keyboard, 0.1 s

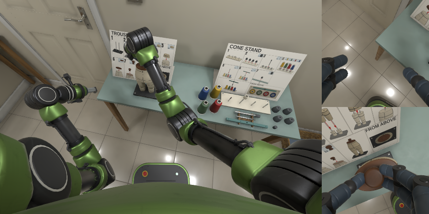R -93 557 548, 18 93 31, 86 0 -51, 20, tips 0 -22 145, 12 14 146, -12 15 147. L -374 604 376, -21 87 45, 91 1 42, 82, tips 0 50 145, 12 -49 146, -12 -49 147. Base. Camera 1595, 0 89 46, 100 0 0

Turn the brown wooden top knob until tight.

R> e5 x15 thumb 0 -5 2 index 0 3 1 middle 0 5 2
